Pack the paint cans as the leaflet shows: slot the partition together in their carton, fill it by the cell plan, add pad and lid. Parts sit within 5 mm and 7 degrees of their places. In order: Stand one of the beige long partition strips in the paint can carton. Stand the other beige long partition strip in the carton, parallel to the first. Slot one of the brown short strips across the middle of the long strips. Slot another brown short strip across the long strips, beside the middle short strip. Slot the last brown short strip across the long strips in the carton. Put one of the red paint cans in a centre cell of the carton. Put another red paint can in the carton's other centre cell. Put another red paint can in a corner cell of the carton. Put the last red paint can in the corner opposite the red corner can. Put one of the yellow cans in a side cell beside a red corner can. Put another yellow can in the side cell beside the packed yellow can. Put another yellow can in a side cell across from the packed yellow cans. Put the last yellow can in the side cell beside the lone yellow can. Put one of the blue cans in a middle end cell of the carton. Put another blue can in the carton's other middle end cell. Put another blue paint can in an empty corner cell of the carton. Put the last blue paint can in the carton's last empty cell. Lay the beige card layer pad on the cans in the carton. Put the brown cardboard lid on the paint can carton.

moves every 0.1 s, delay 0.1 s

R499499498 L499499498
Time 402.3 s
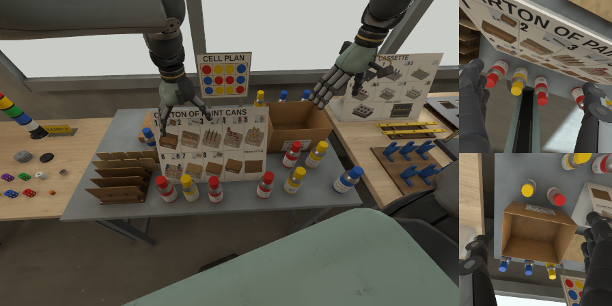C552 R579579364500600500405500468126t500425645i523574647m500574647r477574647e601494292 L461592353500600501595500532126t500576645i523426647m500426647r477426647e422506288

R499497498 L499497498
R499492498e498494503 L499493499e502495501
R499485499e499486503 L500486499e502488502
R499479499e499480503 L499480498e502482502
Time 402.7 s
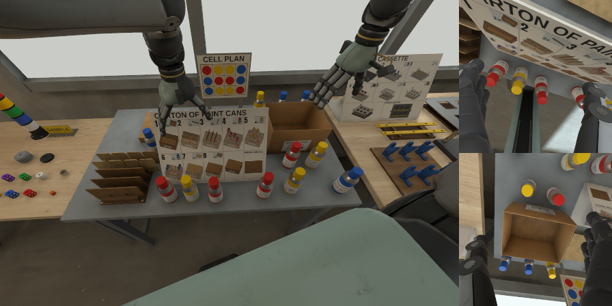C552 R579579364500600500405500468126t500425645i523574647m500574647r477574647e601495292 L461592353500600501595500532126t500576645i523426647m500426647r477426647e422507288

R500476498e498478502 L499476497e503479501
R500473498e496477501 L499472498e504477500
R499474498e497478502 L500474499e504479500
R499478498e498480503 L500479498e503481501
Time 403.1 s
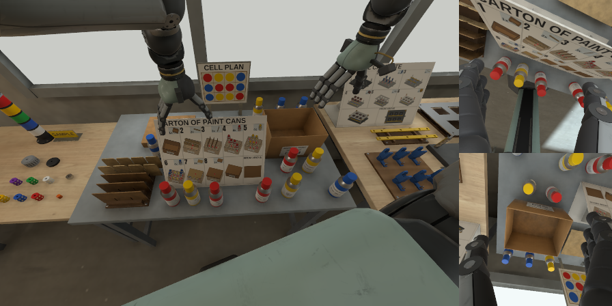C552 R579577364500600500405500468126t500425645i523574647m500574647r477574647e600495292 L461590353500600501595500532126t500576645i523426647m500426647r477426647e422506288

R499479499e498480503 L499480498e502481502
R500479499e498479503 L499479498e502481502
R499477498e498478502 L499478498e502480501
R499477498e498479502 L499478498e502480501
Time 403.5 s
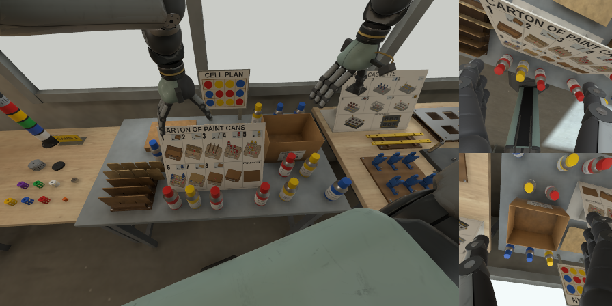C552 R579577364500600500405500468126t500425645i523574647m500574647r477574647e600495292 L461591353500600501595500532126t500576645i523426647m500426647r477426647e422506288

R499479498e499480503 L499479498e502482502
R500478498e499480503 L499479498e503481502
R500478499e498479503 L500479499e503480501
R499479499e498479503 L500479499e503481501
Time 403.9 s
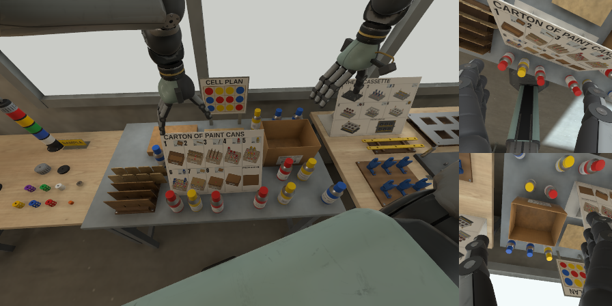C552 R579577364500600500405500468126t500425645i523574647m500574647r477574647e600495292 L461591353500600501595500532126t500576645i523426647m500426647r477426647e422506288

R499481498e499481503 L499481498e502482502
R499486498e501484504 L499486498e500486503
R499493498 Le501494503
hold
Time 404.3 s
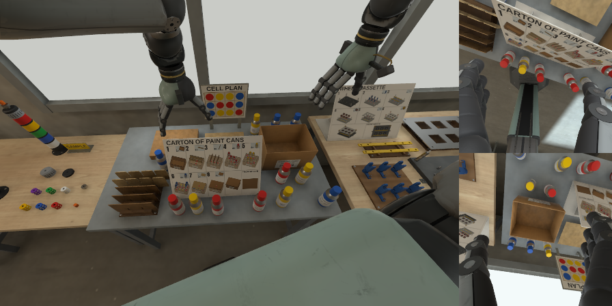C552 R579579364500600500405500468126t500425645i523574647m500574647r477574647e601495292 L461592353500600501595500532126t500576645i523426647m500426647r477426647e422507288

hold
hold
hold
L499498497
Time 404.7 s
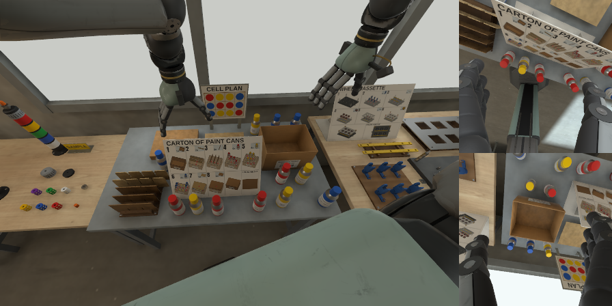C552 R579579364500600500405500468126t500425645i523574647m500574647r477574647e601494292 L462593353500600501595500532126t500576645i523426647m500426647r477426647e422506288

R500499497
R502500497
R506502497500502501500
R510504496501503502500
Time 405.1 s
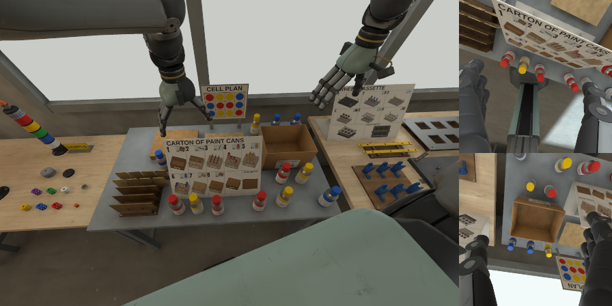C552 R580580364500600500405500468126t500425645i523574647m500574647r477574647e601495292 L461592353500600501595500532126t500576645i523426647m500426647r477426647e422506288

R513507494501503503500
R516510492500504504500
R517513491500504505500
R517517490500505505500e518516492
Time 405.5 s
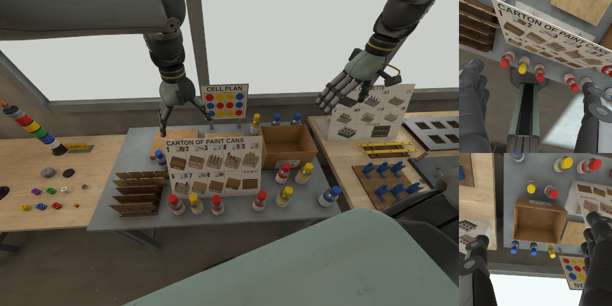C552 R586584362494600500404495473126t500425645i523574647m500574647r477574647e607499289 L462592353500600501595500532126t500576645i523426647m500426647r477426647e422506288

R516522489500505506500e519519491
R514527488500504507500
R510532486499504508500
R504536486498504509500
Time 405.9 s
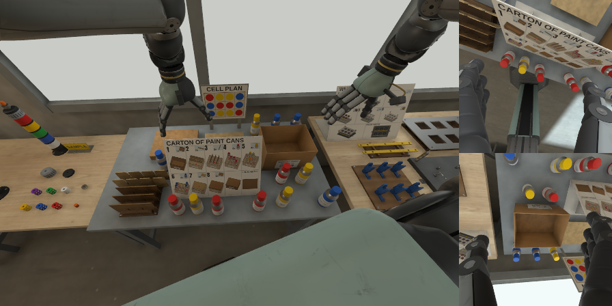C552 R592594357484599501403485480126t500425645i523574647m500574647r477574647e617508284 L461592353500600501595500532126t500576645i523426647m500426647r477426647e422506288

R497540486498502510500e520540497
R488543486498501510500e518544499
R478546486497499510500e514548504
R468547486497497510500e510550507
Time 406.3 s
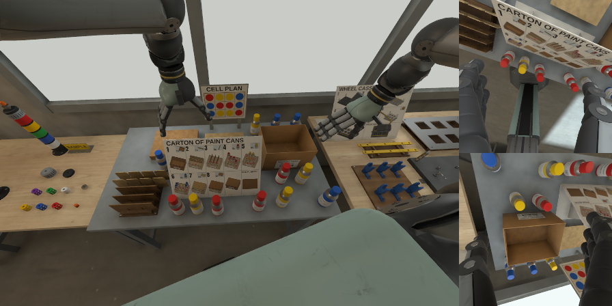C552 R589613352469595498406470483126t500425645i523574647m500574647r477574647e625525281 L461592353500600501595500532126t500576645i523426647m500426647r477426647e421506288

R458545487497495511500e504551512
R448542488498493511500e500553516
R438540487498491511500
R430534488499489510500e487551526
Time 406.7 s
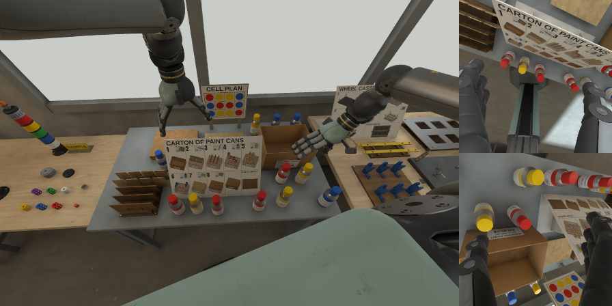C552 R569633347455589491414454477126t500425645i523574647m500574647r477574647e628546285 L461592353500600501595500532126t500576645i523426647m500426647r477426647e421506288

R425529486499487509500e480548531
R419522485500484509500e474541534
R419515482501482507500e469533536
R420510479503481506500e463526540
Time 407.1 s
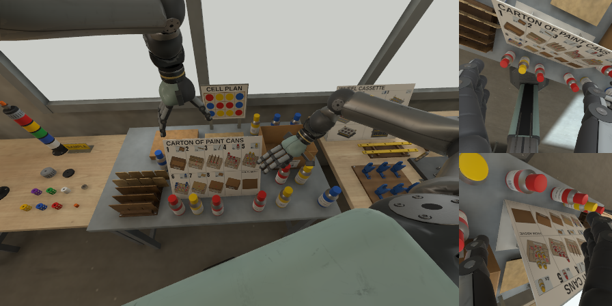C552 R536645342446582479428443460126t500425645i523574647m500574647r477574647e620566298 L461592353500600501595500532126t500576645i523426647m500426647r477426647e421506288

R423505476504480504500e459519540
R429502474505479502500e456511539
R434500472507478501500e452505539
R441498472508479500500e451498536
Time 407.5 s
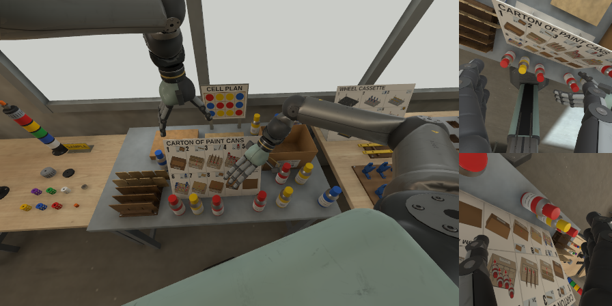C552 R504647332451581468447443437126t500425645i523574647m500574647r477574647e604574315 L461592352500600501595500532126t500576645i523426647m500426647r477426647e422506288

R451498473509479499500e450491533
R460498475510479497500e449485530
R468499478511480496500e450480526
R475500481512481495500e453477521
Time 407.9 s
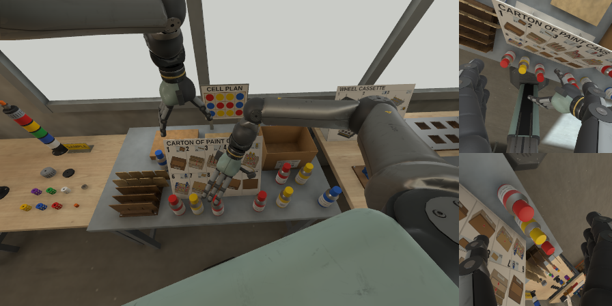C552 R484647322465587466469455416126t500425645i523574647m500574647r477574647e583571330 L462592352500600501595500532126t500576645i523426647m500426647r477426647e422506288

R482501484512482495500e455474517
R488502488512484494500e457474513
R492502493512485494500e461474509
R496502497512486494500e462473507
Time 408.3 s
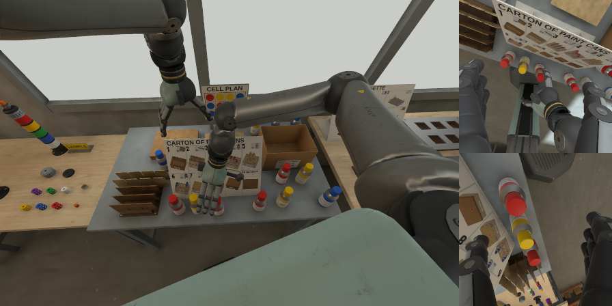C552 R477649317480595475490473404126t500425645i523574647m500574647r477574647e564560338 L462592352500600501595500532126t500576645i523426647m500426647r477426647e423506288

R499501500512488494500e467474504
R501500502511490494500e470475501
R503500503509491495500e475479499
R503500505508492495500e477482498
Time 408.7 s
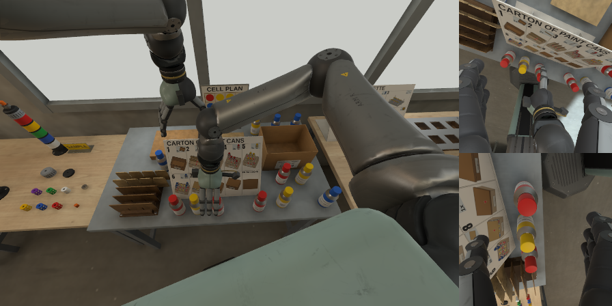C552 R478650318493599489506489401126t500425645i523574647m500574647r477574647e550549340 L462593352500600501595500532126t500576645i523426647m500426647r477426647e423506288

R504500505507494496500e483485498
R503499505506495497500e487488498
R502499503505496497500e490491499
R501499501
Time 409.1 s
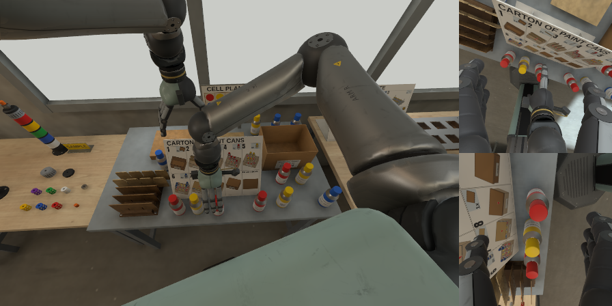C552 R479649321499600498514498401126t500425645i523574647m500574647r477574647e542542339 L462592352500600501595500532126t500576645i523426647m500426647r477426647e423506288

R501499500
hold
hold
hold
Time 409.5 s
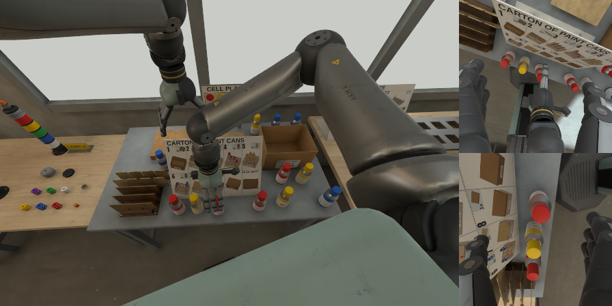C552 R480649321500600499515499401126t500425645i523574647m500574647r477574647e541541339 L462592352500600501595500532126t500576645i523426647m500426647r477426647e423506288

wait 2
R499499498
R499499497
hold
R500499498
hold
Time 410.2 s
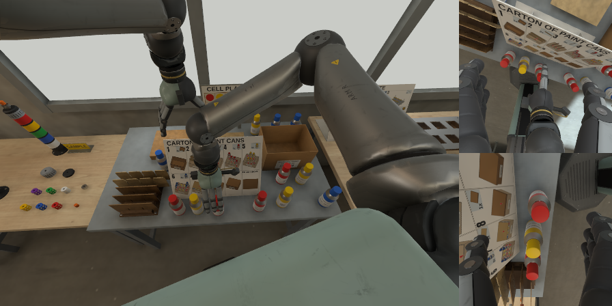C552 R479649321500600499515499401126t500425645i523574647m500574647r477574647e541541339 L462592352500600501595500532126t500576645i523426647m500426647r477426647e423506288

hold
Rt500502500i500498500m500498500r500498500 L487501489500492500500
Rt500506500i500494500m500494500r500494500 L473504479500482500500e468497490
Rt500509500i500491500m500491500r500491500 L460506469500471500500e455496483
R496499498t500510500i500490500m500490500r500490500 L453507463500462500500e448502479
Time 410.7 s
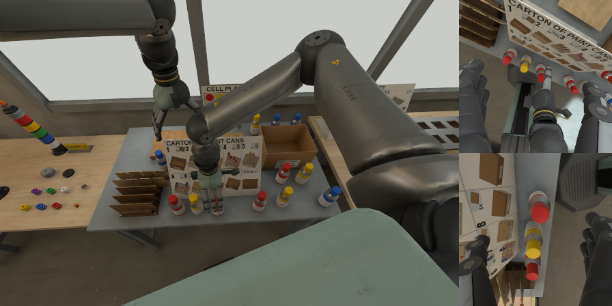C552 R479649321500600499515499401126t500427645i523571647m500571647r477571647e540541339 L456593348500600501590500544126t500576645i523426647m500426647r477426647e415505286

R486499500t500510500i500490500m500490500r500490500 L452508463500457500500e451502475
R474498502499500500500t500508500i500489500m500489500r500489500 L455508465500455500500e457502474
R460498503498500500500t500507499i500489499m500489499r500489499 L458507467500454500500e459506474
R450499504497500499500t500506499i500489499m500489499r500489499 L459507468499454500500e464505474
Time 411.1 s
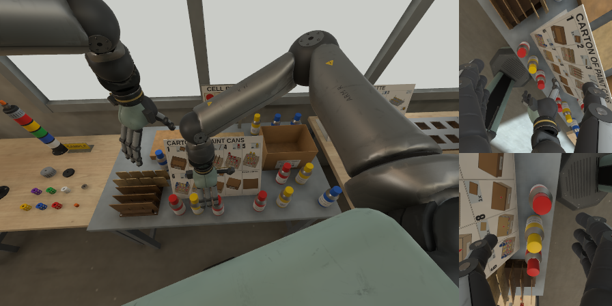C552 R474649322500600499515499401103t500438646i523559647m500559647r477559647e536541339 L437597334500600501548499588126t500576645i523426647m500426647r477426647e394505275

R444499505496500499500t500506500i500489500m500489500r500489500 L460507469499454500500e470502472
R443498506496500500500t500507499i500489500m500489500r500489500 L460506469499454501500e470506471
R445498505497500500500t500508499i500489500m500489500r500489500 L461507468499454501500e469512470
R449498505498500500500t500510500i500488500m500488500r500488500 L461506469500455500500e469515468
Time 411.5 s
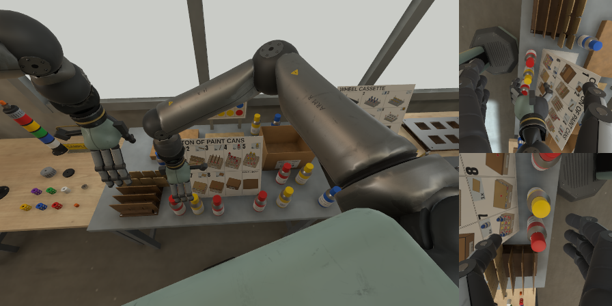C552 R451649325501600493515493401084t500444645i523546647m500546647r477546647e516543333 L419600321500600500481500598126t500576645i523426647m500426647r477426647e378507262

R460498504498500500500t500510500i500488500m500488500r500488500 L460506468500455500500e470516465
R472498502t500510500i500488500m500488500r500488500 L458507466499455501500e475511462
R487499501t500510500i500488500m500488500r500488500 L457508465499457501500e480509460
Rt500510500i500488500m500488500r500488500 L457507466499460500500e480513457
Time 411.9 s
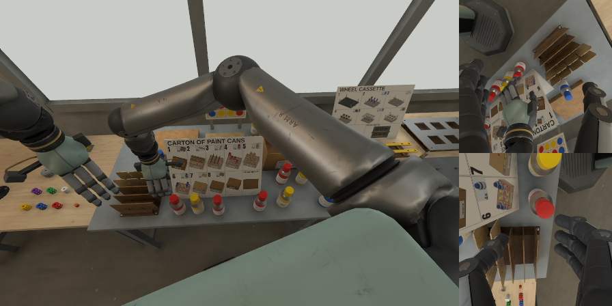C552 R433648327502599489515489402060t500455645i523532647m500532647r477532647e500546325 L400604308500600500424500564126t500576645i523426647m500426647r477426647e365513246

Rt500511500i500488500m500488500r500488500 L464506471500469500500
R502499500t500512500i500489500m500489500r500489500 L473504478500479501500
Rt500512500i500495500m500495500r500495500 L486502488499489501500
Rt500512500i500496500m500496500r500496500 L497500496
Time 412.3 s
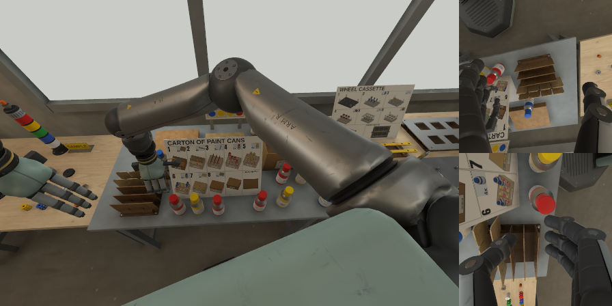C552 R432648327502599490515490402035t500466645i523519647m500519647r477519647e499546324 L384607296501600501403501522126t500576645i523426647m500426647r477426647e357520229

Rt500512500 L502499500
Rt500509500i500499500m500499500r500499500
Rt500506498i500496499m500496499r500496499
Rt500501500i500499500m500499500r500499500
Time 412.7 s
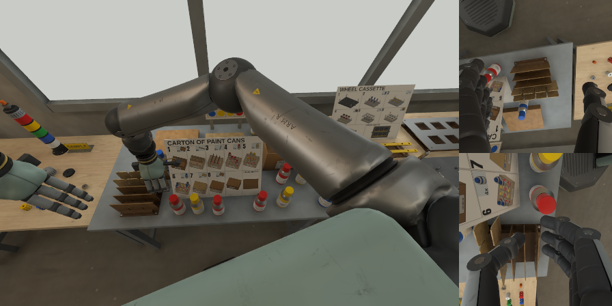C552 R432648327502599490515490402019t500478645i523515647m500515647r477515647e499546324 L382607295500600500402500519126t500576645i523426647m500426647r477426647e357520228

R502499499t500503500 L502498498
Rt500504499i500499499m500499499r500499499
Rt500512496i500494498m500494498r500494498
Rt500501500i500501500m500501500r500501500
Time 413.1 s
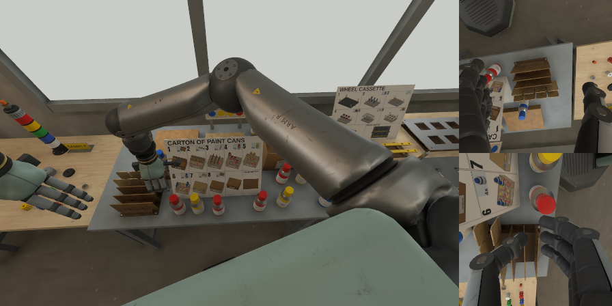C552 R432648327502599490515490402015t500482645i523514646m500514646r477514646e499546324 L383607295500600500402500519126t500576645i523426647m500426647r477426647e357520228

Rt500501500i500500501m500500501r500500501
R502499499t500497502i500504501m500504501r500504501
Ri500502501m500502501r500502501 B502502499
B508508497
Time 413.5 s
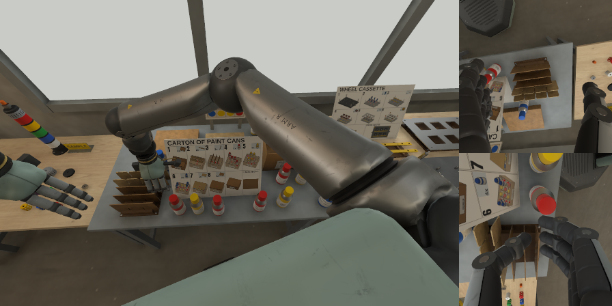C552 R432648327502599490515490402010t500485644i523513646m500513646r477513646e499546324 L383607295500600500402500519126t500576645i523426647m500426647r477426647e357520228

L501499499 B516518493
B525528489
B533536486
B539542484
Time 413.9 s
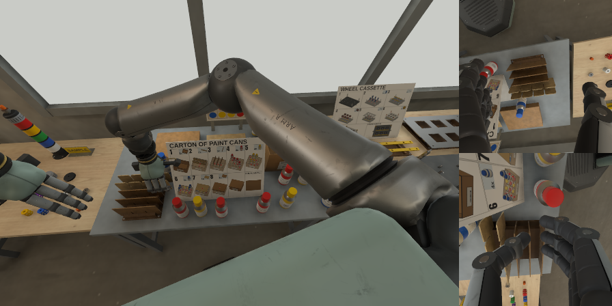C552 R431648328501600490515490402013t500484645i523514647m500514647r477514647e496547325 L381606296500600500402500519126t500576645i523426647m500426647r477426647e355520229

B542545482
B542545481
B540543482
B536539484
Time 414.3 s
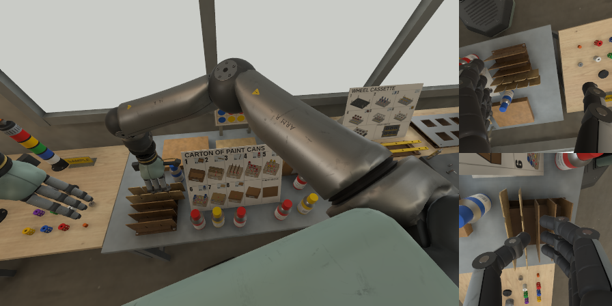C552 R432649327502599490515490402013t500484645i523514647m500514647r477514647e500546324 L383607295501600499402501519126t500576645i523426647m500426647r477426647e358520228

B531533487
B524526489
B515517493
B506506497
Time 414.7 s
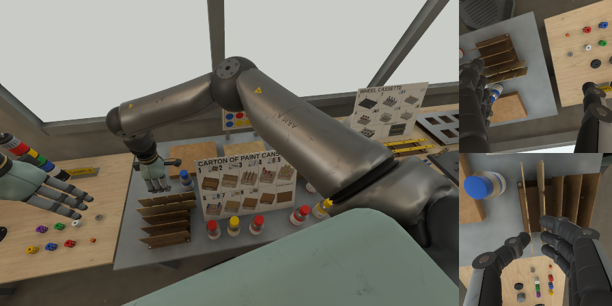C552 R433649327502599490515490402013t500484645i523514647m500514647r477514647e501546324 L383607295500600500402501519126t500576645i523426647m500426647r477426647e358520227

hold
hold
hold
hold
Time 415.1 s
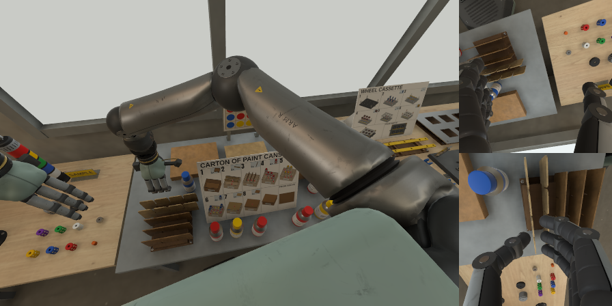C552 R433648327501599490515490402013t500484645i523514647m500514647r477514647e500546325 L383606295500600500402500519126t500576645i523426647m500426647r477426647e357520228

hold
hold
hold
hold
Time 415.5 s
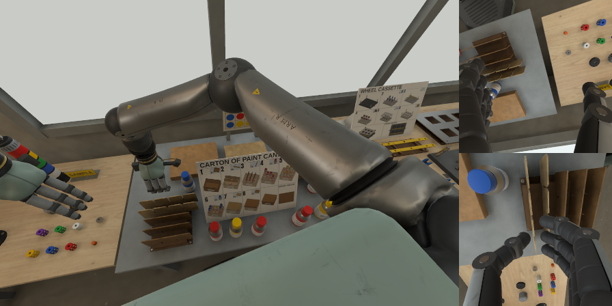C552 R432649327502599490515490402013t500484645i523514647m500514647r477514647e499546324 L382607295501600499402501519126t500576645i523426647m500426647r477426647e358520228

hold
R501517498
R498535498
R498542498
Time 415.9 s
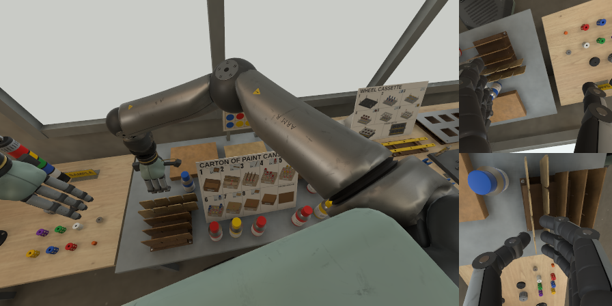C552 R432651327501599490515490402013t500484645i523514647m500514647r477514647e498548324 L383607295500600500402500519126t500576645i523426647m500426647r477426647e357520228

R500536499
R502521499
hold
hold
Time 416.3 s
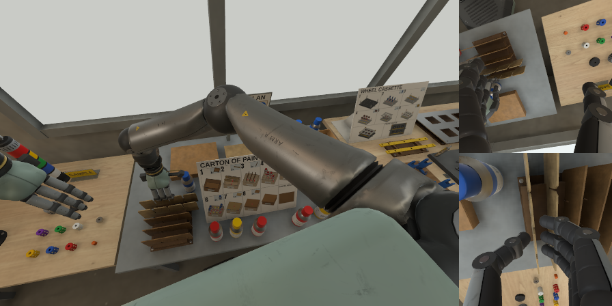C552 R432666327502599490515489402013t500484645i523514647m500514647r477514647e496558321 L383607295500600500402500519126t500576645i523426647m500426647r477426647e357520228

hold
hold
hold
hold
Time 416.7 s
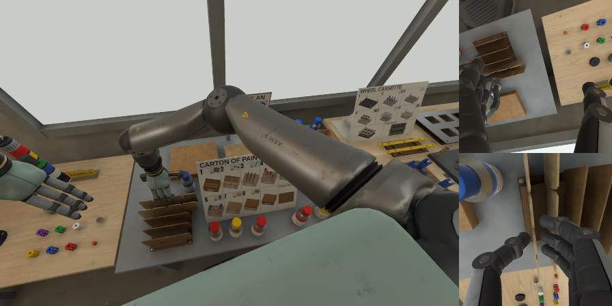C552 R431666327502599490515490402013t500484645i523514647m500514647r477514647e495558321 L383607295500600500402500519126t500576645i523426647m500426647r477426647e357520228

R501499500
hold
hold
hold
